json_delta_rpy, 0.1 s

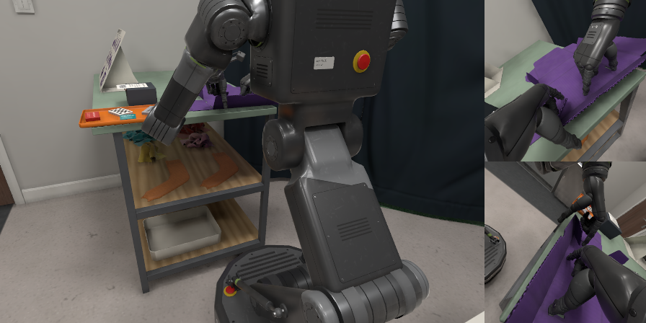R 480 -47 834, 0 1 -100, -2 100 1, 69, tips 14 -12 123, 15 102 125, 6 44 74, -10 40 66, -21 39 59. L 449 81 856, 0 -22 -98, -97 23 -5, 62, tips 15 5 125, 15 -99 126, 6 -43 77, -10 -40 66, -21 -40 59. Base. Camera -610 444 1148, 83 -35 -44, -38 -93 2

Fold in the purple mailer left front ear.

{"right": {"position": {"x": 0.5, "y": -0.2, "z": 3.9}, "grip": 0.63}, "left": {"position": {"x": 0.4, "y": -0.2, "z": 7.3}, "little": {"little_x": -0.5, "little_y": 1.0, "little_z": 0.9}}}
